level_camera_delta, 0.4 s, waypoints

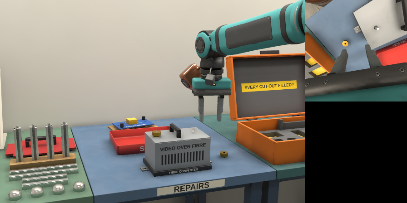R 178 315 1142, 0 100 0, -100 0 -3, 44. Camera 454, 0 23 97, 100 0 0

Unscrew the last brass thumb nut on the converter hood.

R430488470500596500500
